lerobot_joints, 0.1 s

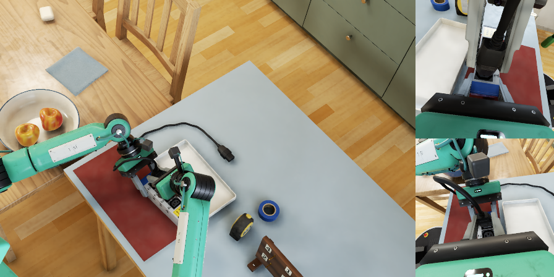R joints 44 10 -36 81 -112 79 -46, 656 44 98, 5 73 -68, 100 -7 0, 30. L joints 40 18 -34 76 -104 82 -65, 652 53 24, -5 -72 -69, -100 7 0, 50. Torso joints 612. Camera -17 -537 1656, 47 30 -83, 66 -75 10
{"right_j1.pos": 43.9, "right_j2.pos": 9.9, "right_j3.pos": -36.2, "right_j4.pos": 81.4, "right_j5.pos": -111.9, "right_j6.pos": 79.0, "right_j7.pos": -45.8, "right_grip.pos": 27, "left_j1.pos": 40.0, "left_j2.pos": 17.5, "left_j3.pos": -34.3, "left_j4.pos": 75.7, "left_j5.pos": -103.5, "left_j6.pos": 82.1, "left_j7.pos": -65.2, "left_grip.pos": 45, "t1.pos": 611.6}

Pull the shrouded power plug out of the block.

{"right_j1.pos": 43.8, "right_j2.pos": 10.5, "right_j3.pos": -36.0, "right_j4.pos": 81.4, "right_j5.pos": -111.4, "right_j6.pos": 79.2, "right_j7.pos": -46.1, "right_grip.pos": 18, "left_j1.pos": 39.5, "left_j2.pos": 17.3, "left_j3.pos": -34.7, "left_j4.pos": 74.7, "left_j5.pos": -104.2, "left_j6.pos": 81.4, "left_j7.pos": -66.2, "left_grip.pos": 36, "t1.pos": 610.6}
